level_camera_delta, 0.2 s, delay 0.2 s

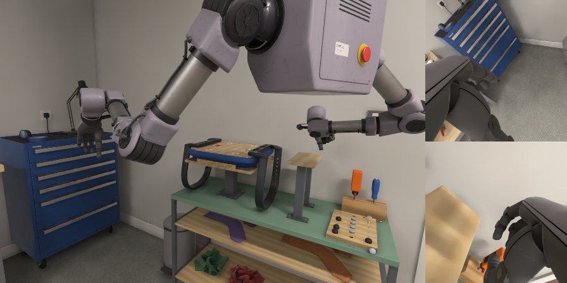R 541 215 1108, 27 96 11, 54 -25 81, 11, tips 16 28 109, 22 65 110, 5 43 74, -11 40 66, -27 38 59. L -434 197 856, 0 100 0, 55 0 -84, 96, tips 15 12 123, 26 -105 124, 5 -106 125, -16 -106 122, -40 -102 103. Base. Camera 1263, 0 17 99, 100 -2 0

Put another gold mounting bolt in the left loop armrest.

R560562452499509501499t500500500i500500500m500500500r500500500l500500500 L500500500500500500500
